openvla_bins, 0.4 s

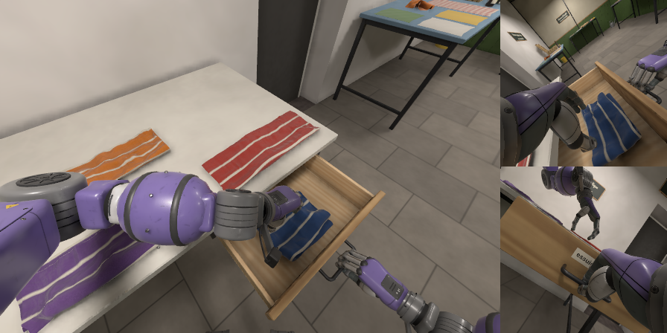R 251 276 533, -40 11 91, -50 -86 -12, 0, tips 15 44 123, 17 53 124, 4 52 123, -12 55 122. L 85 131 492, 9 56 83, -76 58 -31, 60, tips 15 -9 125, 21 -85 125, 4 -85 125, -12 -85 122. Base. Head 0 52. Camera 1279, 0 -62 -79

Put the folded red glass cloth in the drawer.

128 128 128 128 128 128 0 128 128 128 128 128 128 128 128 128 128 128 128 126 80 117 122 122 132 190 128 132 128 128 125 128 128 124 128 128 125 128 128 128 128 128 128
